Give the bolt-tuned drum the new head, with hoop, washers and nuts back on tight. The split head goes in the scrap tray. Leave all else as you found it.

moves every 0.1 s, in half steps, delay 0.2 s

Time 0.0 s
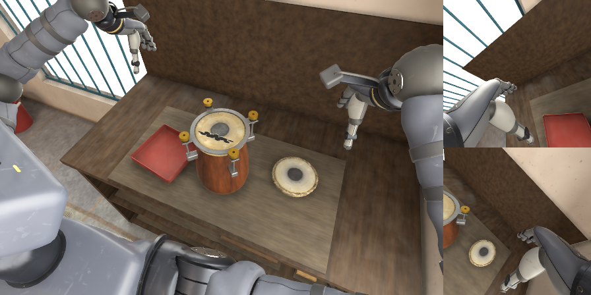C553 R565597339500600500522500597096t515488623i521606624m504606625r487607622l472604602e564580242 L442601413500600500478500403096t515512623i521394624m504394625r487393622l472396602e365586368

hold
R500496500 L500496500
R500486500e500486500 L500486500e500486500
R500472500e500472500 L500470500e500470500
R498458498e500460500 L498458498e500460500
R498448498e498452502 L498450498e502454500
R500448500e498450502 L500450500e502454500
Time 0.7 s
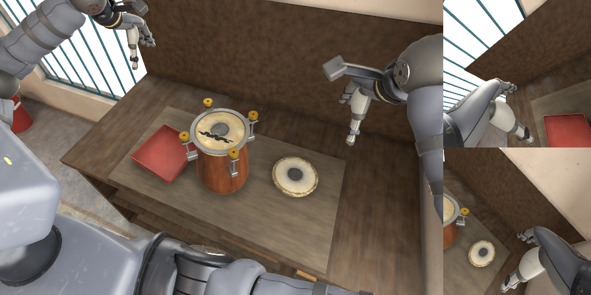C553 R565594339500600500522500597096t515488623i521606624m504606625r487607622l472604602e564577242 L442597413500600500478500403096t515512623i521394624m504394625r487393622l472396602e366583368

R500452502e498452500 L500452500e502454500
R500458500e500456500 L500456500e500456500
R500456500e500456500 L500454500e500454500
R500456500e500458500 L500456500e500456500
R500458500e500458500 L500460500e500460500
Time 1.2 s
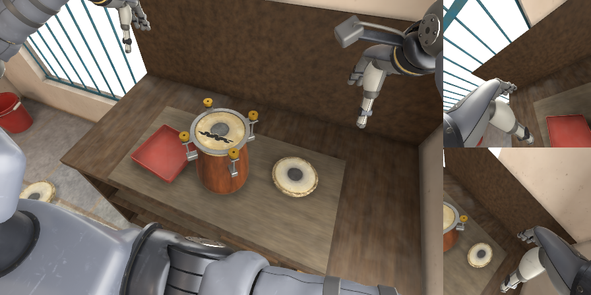C553 R565580339500600500522500597096t515488623i521606624m504606625r487607622l472604602e563564242 L442583412500600500478500403096t515512623i521394624m504394625r487393622l472396602e366571368

R500460500e500460500 L500460500e500460500
R498460500e500460500 L500460500e500460500
R498462500e500462500 L500462500e500460500
R500462500e500462500 L500462500e500462500
R500466500e502466500 L498466500e498464502
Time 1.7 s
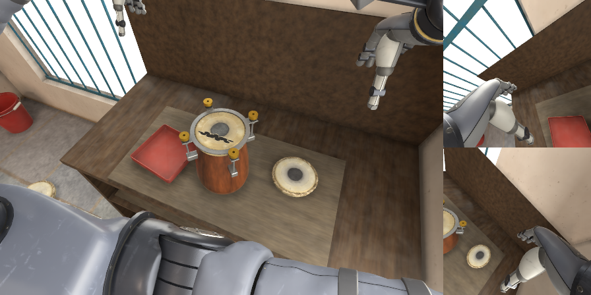C553 R564568339500600500522500597096t515488623i521606624m504606625r487607622l472604602e563553242 L442572413500600500478500403096t515512623i521394624m504394625r487393622l472396602e366560368

R500476500e504476499 L500478500e496472501
Re504490499 L500492500
hold
hold
hold
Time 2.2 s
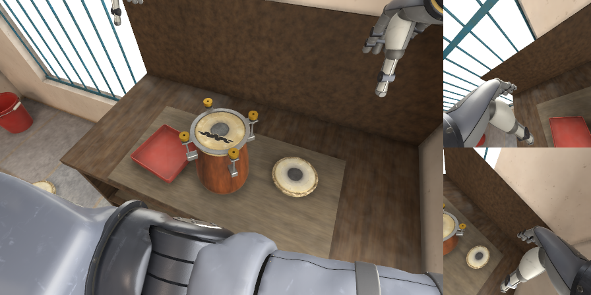C553 R565563339500600500522500597096t515488623i521606624m504606625r487607622l472604602e564546242 L442566412500600500478500403096t515512623i521394624m504394625r487393622l472396602e365552368

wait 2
R500502498
R502506498500502502500
R502510498501502504500
R504516499503502507500e503516494
R505520497503504507500
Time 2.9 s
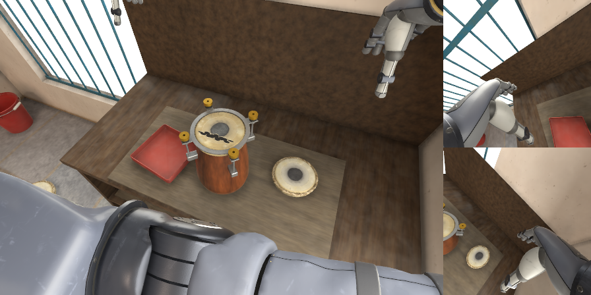C553 R565563339499600500523500597096t515488623i521606624m504606625r487607622l472604602e564547242 L442566413500600500478500403096t515512623i521394624m504394625r487393622l472396602e365552368

R502526498503504509500
R498530502502504510500
R495536505502504512500
R491538509504502513500
R486540514504500513500e511544506
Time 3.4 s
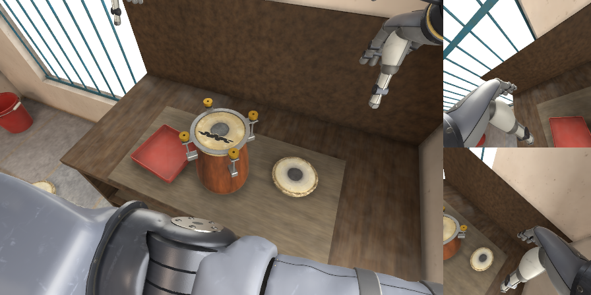C553 R565569339492600503526499597096t515488623i521606624m504606625r487607622l472604602e566554241 L442566412500600500478500403096t515512623i521394624m504394625r487393622l472396602e366552368

R477542519504500513500e512546512
R468544525502498514500e513544520
R459540532502496514500e514544528
R448536537502492512500e515542537
R437532539504490511500
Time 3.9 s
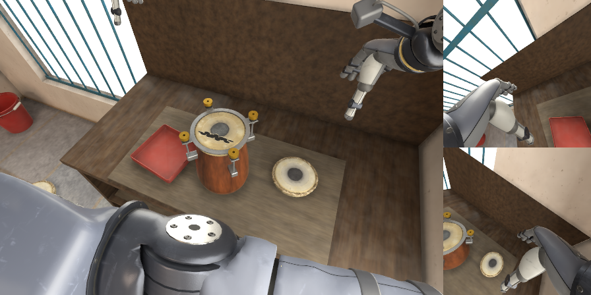C553 R560580343480598506526500596096t515488623i521606624m504606625r487607622l472604602e569565243 L442566412500600500478500403096t515512623i521394624m504394625r487393622l472396602e365552368

R429528542503488509500e511534548
R423524543501486506500e510526556 Le498496500
R419518542502484502500e507512558 Le498498498
R411512541502484500500e507504562
R401510537502482498500e504494567 Le500498498
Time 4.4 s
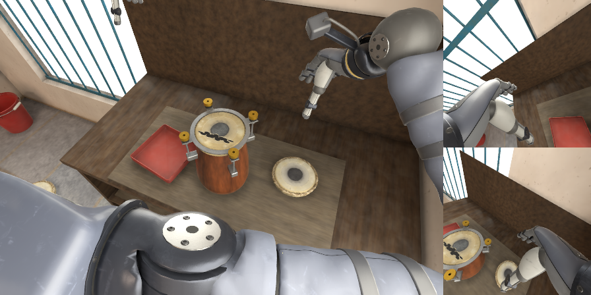C553 R543589353470595505517500599096t515488623i521606624m504606625r487607622l472604602e572574255 L442566412500600500478500403096t515512623i521394624m504394625r487393622l472396602e365552368

R408508530501482494500e501482563 Le500496498
R420506522501484492500e497478556 Le502508502
R425502517502486490500e494470554
R431504512500486488500e492464549
R440504507500488486500e492460541
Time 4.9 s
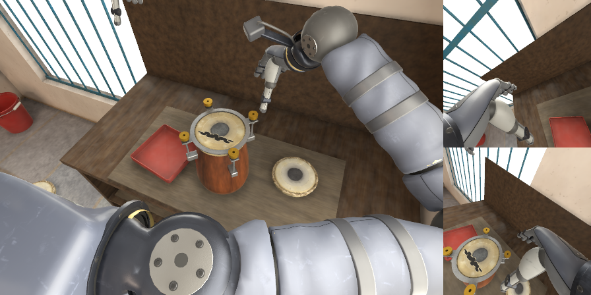C553 R520591362473596502502499600096t515488623i521606624m504606625r487607622l472604602e572572271 L442566413500600500478500403096t515512623i521394624m504394625r487393622l472396602e365552368

R449504504500490486500e488456537
R457504502500492484500e489458531
R466504499500494484500e488456524
R474504498500494486500e487458520
R480504497502496488500e488464512
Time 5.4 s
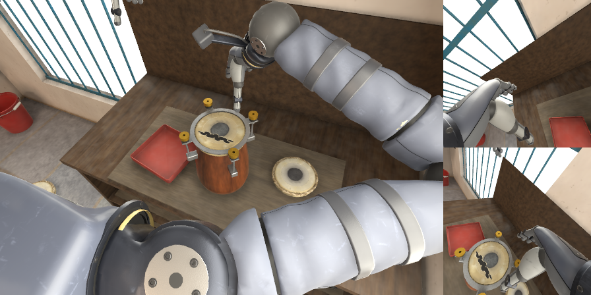C553 R505593364486599499491499600096t515488623i521606624m504606625r487607622l472604602e569561282 L442566413500600500478500403096t515512623i521394624m504394625r487393622l472396602e366552368

R484504496502496488500e488468510
R490502497502498490500e489472508
R494502499499498492500e493478507
R496502499
R498500498500500498500
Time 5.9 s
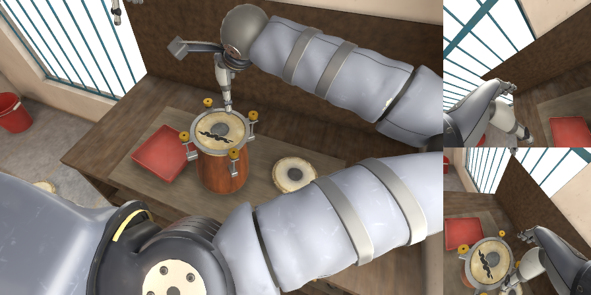C553 R500594363497600500487500599096t515488623i521606624m504606625r487607622l472604602e566552286 L442566413500600500478500403096t515512623i521394624m504394625r487393622l472396602e366552368

hold
R500500500
hold
hold
hold
B492500508
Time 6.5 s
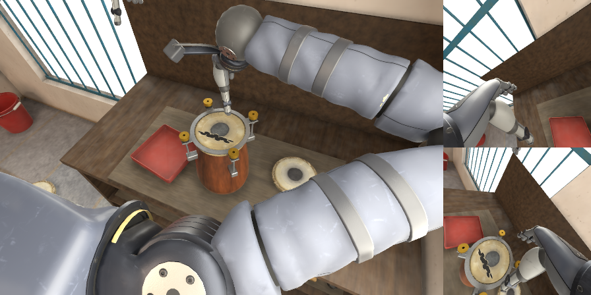C553 R500594363500600500487500599096t515488623i521606624m504606625r487607622l472604602e566550286 L442566412500600500478500403096t515512623i521394624m504394625r487393622l472396602e366552368

B479500521
L495498493 B463499538
R492492487 B451498550
R488492486 L488492484 B445497557
L492492487 B444497556
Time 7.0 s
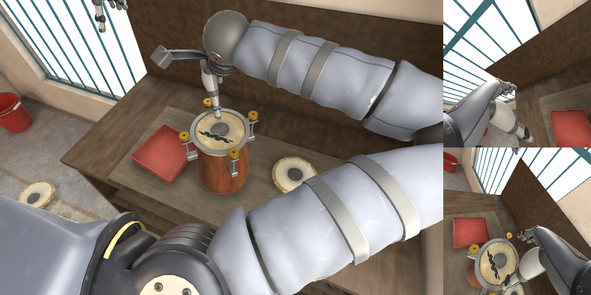C553 R491595359499600499480501598096t515488623i521606624m504606625r487607622l472604602e562550286 L429567404499600499485499401096t515512623i521394624m504394625r487393622l472396602e358552356

B449498550
B459498539
R509506507 L511504510 B474499526
B488500508
R503504509 L502504510 B488500487
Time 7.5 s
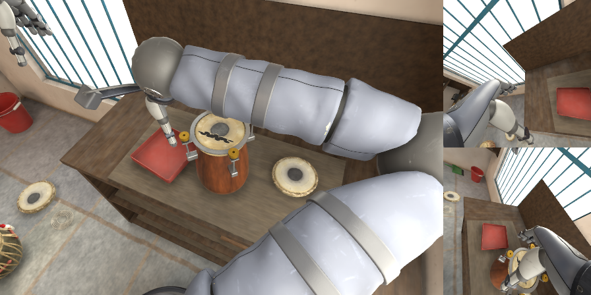C553 R467594340500600500462500593096t515488623i521606624m504606625r487607622l472604602e551550284 L398566372500600500503500400096t515512623i521394624m504394625r487393622l472396602e337552314

B475500469
R507498495500500500500 L509498497 B460501454
B453502447
B456502451
B468501466
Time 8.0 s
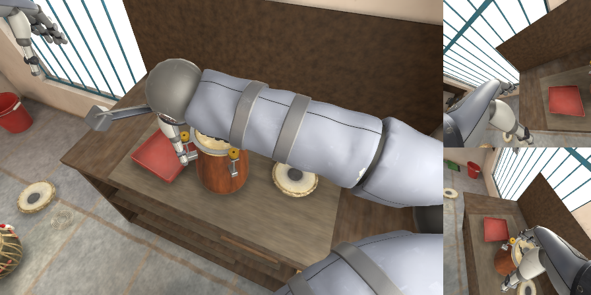C553 R478595327500600498470502596096t515488623i521606624m504606625r487607622l472604602e555550264 L412568366500600498495498400096t515512623i521394624m504394625r487393622l472396602e343552306

B486500484
L490520537 B505500491
R497518544 L495528548 B523500482
L504516527 B537499467
B547498453
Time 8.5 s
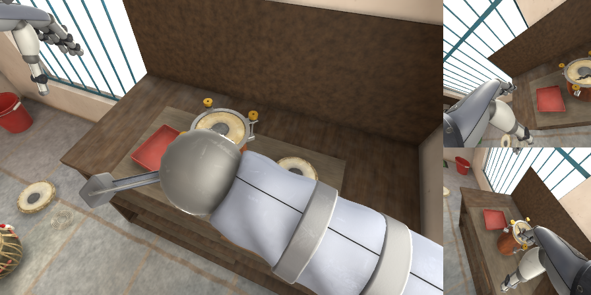C553 R487593307500600501480499598096t515488623i521606624m504606625r487607622l472604602e559550237 L425566353500600501485501401096t515512623i521394624m504394625r487393622l472396602e353552303

R510496485 L513490484 B553497446
B556497443
B556497445
B551498451
B542498459
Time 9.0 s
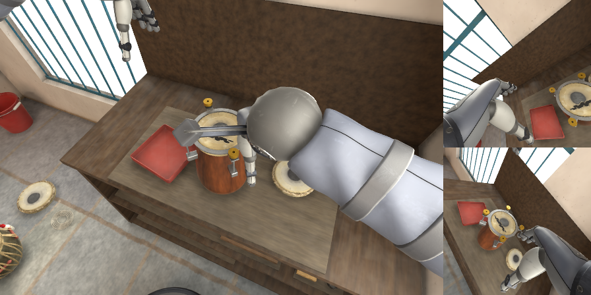C553 R514594320500600500498500600096t515488623i521606624m504606625r487607622l472604602e569550238 L462566376500600500467500406096t515512623i521394624m504394625r487393622l472396602e377552338

B529499471
B515500485
R492494489 L490492488
hold
hold
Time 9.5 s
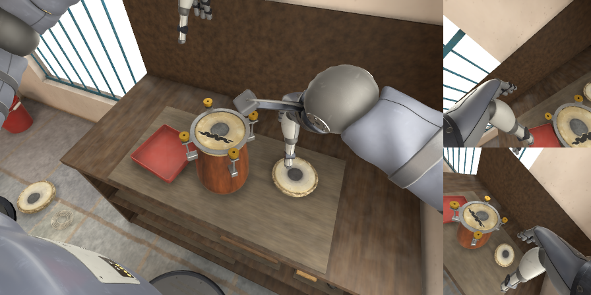C553 R531595327499600500509500600096t515488623i521606624m504606625r487607622l472604602e576550238 L485567389499600500456499410096t515512623i521394624m504394625r487393622l472396602e400552362

hold
hold
hold
hold
hold
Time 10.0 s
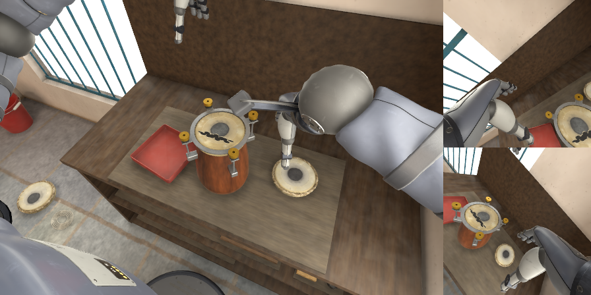C553 R529594327500600500509500600096t515488623i521606624m504606625r487607622l472604602e576550238 L483567389500600500457500410096t515512623i521394624m504394625r487393622l472396602e399552362

hold
hold
hold
Lr500504501
Li501500500m501500500r500524499l501512505
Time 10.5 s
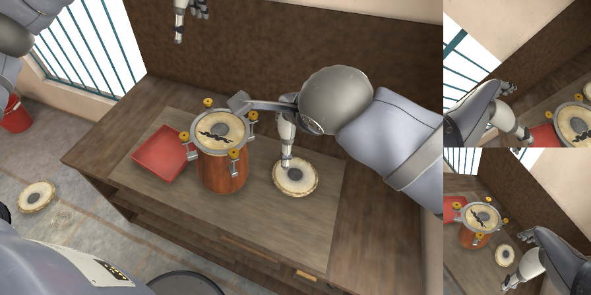C553 R529594327500600500509500600096t515488623i521606624m504606625r487607622l472604602e576550238 L483566388500600500456500410096t515512623i521394624m504394625r487393622l472396602e399552362

Li502500500m502500500r501558481l504543504
Li502500500r502560455l507563481
Lr503538450l506550456
Lr501511465l503522459
Lr501500486l500502478
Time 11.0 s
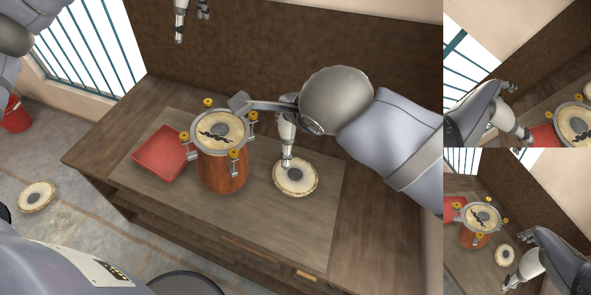C553 R529594327500600500509500600096t515488623i521606624m504606625r487607622l472604602e576550238 L483566388500600500456500410096t515512623i523395624m506394625r489457591l477452597e399552362

Ll500498493
Lr500500498l501500495
Rr500497501 Lr500500498l501500496
Ri501500500m501500500r500476499l501488505 Ll500500498
Ri502500500m502500500r501442481l505457504
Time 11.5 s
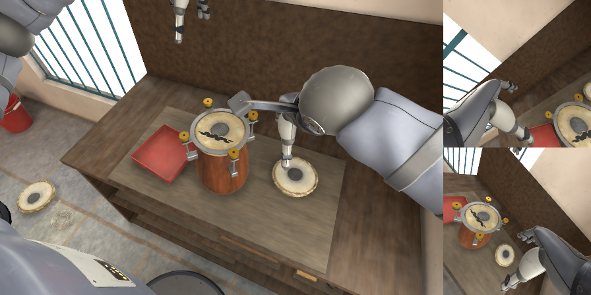C553 R529594327500600500509500600096t515488623i521606624m504606625r487607622l472604602e576550238 L483566388500600500456500410096t515512623i523394624m506394625r490460567l479461561e399552362

Ri502500500r502440455l507437481
Rr502462451l505450456
Rr501489467l503478458
Rr501499488
Rl500501491
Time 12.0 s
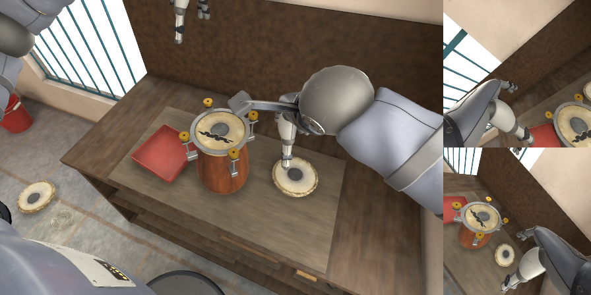C553 R529594327500600500509500600096t515488623i523606624m506606625r489540576l478537575e576550238 L483566388500600500456500410096t515512623i523394624m506394625r490460566l478461560e399552362

Rr501500498
Rr500500498l500501497 Le489474492
Rr500501496 Le480450485
Le479444481
Rr500500498 Le483446479
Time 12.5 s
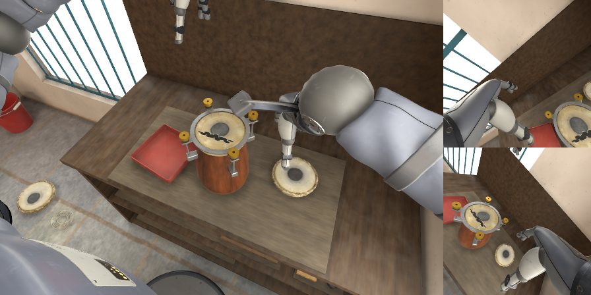C553 R529594327500600500509500600096t515488623i523606624m506606625r490540568l478539560e576550238 L484567388500600500456500410096t515512623i523394624m506394625r490460566l478461560e399550361

Le485448478
Le488448476
Le492448472
Le494450471
L500498498e497450469
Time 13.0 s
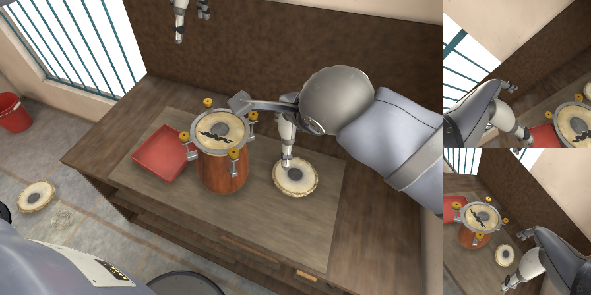C553 R529594327500600500509500600096t515488623i523606624m506606625r490540566l479539560e576550238 L483567388500600500457500410096t515512623i523394624m506394625r490460566l478461560e394536356

Le500464476
hold
hold
hold
hold
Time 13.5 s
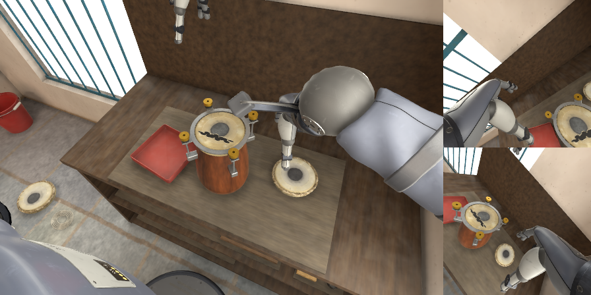C553 R529594326500600500509500600096t515488623i523606624m506606625r490540566l479539560e576550238 L483566388500600500457500410096t515512623i523394624m506394625r490460566l478461560e393526349

R489502506500516500500t500502501i501496501m500498500 L502518500500520500500t500498501i501504501m500502500
R478506511500534500500t500510501i501486501m500489500 L506536499500542500500t500490501i501514501m500511500
R471512518500542500500t500511501i500486501m500488500 L506548503500554500500t500489501i500514501m500512500
R469518519500546500500t500514501i500489500m500488500 L503550505500558498500t500486501i500511500m500512500e474548526
R473522516500546500500t500512500i500489500m500488500 L502552502500558498500t500488500i500511500m500512500e476550525
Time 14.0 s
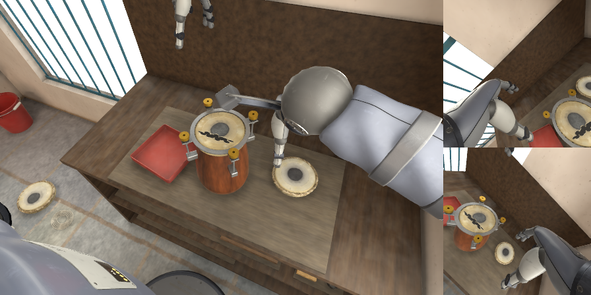C553 R527595328500600500525500597089t515494624i524596626m506600625r490540566l479539560e575548242 L485571388499600500440500420089t515506624i524404626m506400625r490460566l478461560e391530352

R476522512500546498500t500512500i500489500m500488500 L504550499500558500500t500488500i500511500m500512500e484552524
R478522513500548500500t500512500i500489500m500488500 L504550499500558500500t500488500i500511500m500512500e492554523
R478524513500548500500t500511500i500495500m501489500 L504550499500560500500t500489500i500505500m500511500
R478526515500546500500t500503500i500495500m501495500e459482571 L502550502500560500500t500497500i500505500m500505500
R476526514500546500500t500502500m500496500e455484570 L502550500500558500500t500498500m500504500
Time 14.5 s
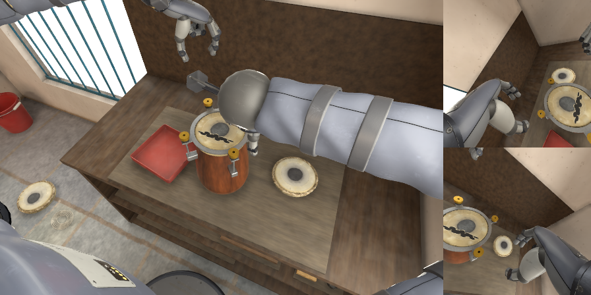C553 R520601332500600500563500578053t515513625i524579626m506581625r490540566l479539560e568540260 L486585388500600500407500462052t515487625i524421626m506419625r490460566l478461560e386543358

R478526513500546500500t500499500i500499500m500499500 L504550499500558500500t500501500i500501500m500501500
R480528511500546500500t500511498i499495499m500494498r500500499l500500499 L504550499500560500500t500489498i499505499m500506498r500500499l501500498
R480528511500546500500t500503500i500499500m500499500r499500500l500499500 L504552499500560500500t500497500i500501500m500501500r499500500l501500500
R480526511500546500500t500510499i500495499m500495499r500500499l500500499 L504552501500560500500t500490499i500505499m500505499r500500499l500500499
R478526511500546500500t500497501i501502500m500502501r500500501l500500501 L504550501500558500500t500503501i501498500m500498501r500500501l500500501
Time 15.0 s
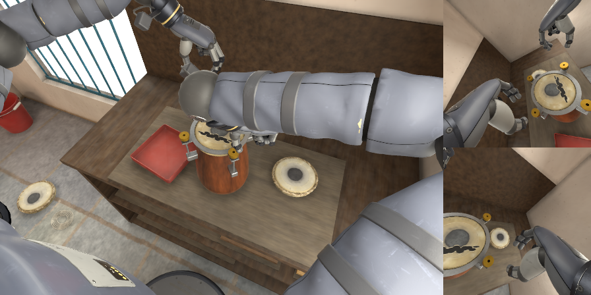C553 R514608336500600500589500545039t515520624i523574625m507574624r490540565l479540559e556538279 L486598388500600500401500516038t515480624i523426625m506427624r490460565l479461559e391558363

R478526513500546500500i500502500e448498547 L504550501500558500500i500498500e554532502
R478528511500546500500e443488542 L504550499500560500500e561526497
R480524511500546500500e450498539 L504548499500558500500
R480522511500542500500 L504544499502552498500
R484520510500536500500 L504538499502544498500
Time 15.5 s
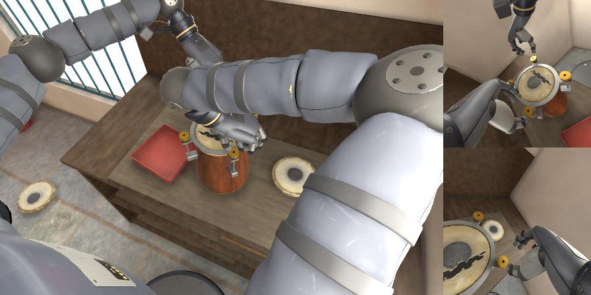C553 R508615339500600500600500503041t515519625i524575625m507575625r490540566l478539560e543539292 L487612388500600499424500564041t515481625i524425625m506425625r490460566l479461560e404569364

R491512505500520500500 L502524500500528500500
hold
R498498498500500500500
L498498498
R498502500t500505500i500496500m500496500 L498502500t500495500i500504500m500504500
